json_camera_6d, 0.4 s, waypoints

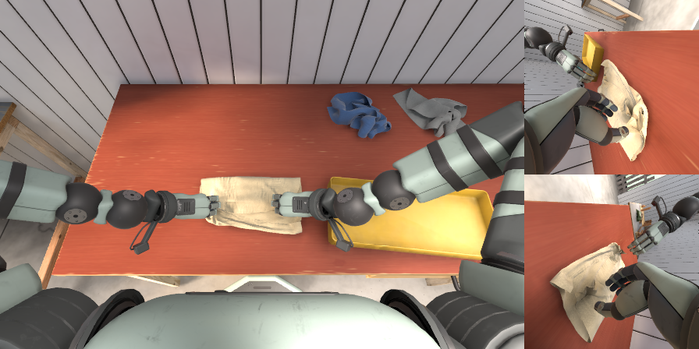R 70 80 635, 0 4 100, -100 1 0, 31, tips 12 18 104, 18 61 105, 4 61 105, -11 61 102. L -148 83 631, 0 4 100, -100 -1 1, 31, tips 13 -18 104, 17 -61 105, 3 -61 105, -11 -61 102. Base. Head 0 62. Camera 1516, 0 -47 -88
{"right": {"position": [0.070, 0.080, 0.635], "rotation": [0.013, 0.999, -0.043, -1.000, 0.013, -0.003], "gripper": 0.031, "thumb": [0.012, 0.018, 0.104], "index": [0.018, 0.061, 0.105], "middle": [0.004, 0.061, 0.105], "ring": [-0.011, 0.061, 0.102]}, "left": {"position": [-0.148, 0.083, 0.631], "rotation": [-0.008, 0.999, -0.039, -1.000, -0.008, 0.005], "gripper": 0.031, "thumb": [0.013, -0.018, 0.104], "index": [0.017, -0.061, 0.105], "middle": [0.003, -0.061, 0.105], "ring": [-0.011, -0.061, 0.102]}, "base": [0.000, 0.000, 0.000], "head": [0.001, 1.082]}

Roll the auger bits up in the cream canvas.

{"right": {"position": [0.069, 0.078, 0.629], "rotation": [0.013, 0.997, -0.070, -1.000, 0.013, -0.003], "gripper": 0.030, "thumb": [0.012, 0.017, 0.105], "index": [0.018, 0.061, 0.106], "middle": [0.004, 0.061, 0.106], "ring": [-0.011, 0.061, 0.102]}, "left": {"position": [-0.148, 0.082, 0.625], "rotation": [-0.012, 0.998, -0.066, -1.000, -0.012, -0.002], "gripper": 0.030, "thumb": [0.012, -0.017, 0.104], "index": [0.017, -0.061, 0.105], "middle": [0.004, -0.061, 0.105], "ring": [-0.011, -0.061, 0.102]}, "base": [0.000, 0.000, 0.000], "head": [0.004, 1.080]}
